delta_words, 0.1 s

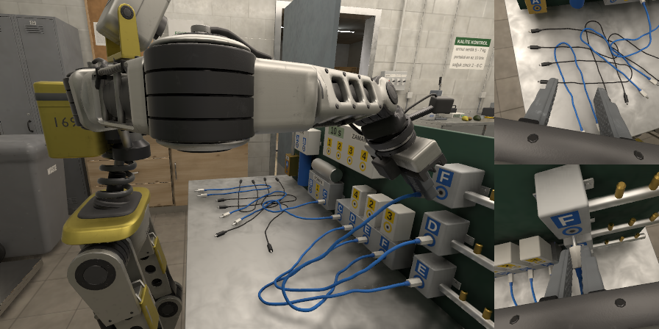R 323 172 427, 65 75 14, 20 0 -98, 12. L -89 159 1107, 57 81 -13, -22 0 -98, 46. Base. Camera 445, 0 29 96, 100 -1 0

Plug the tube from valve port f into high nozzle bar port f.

R right 8 away 2 tipaway 0 close 12 B500500500
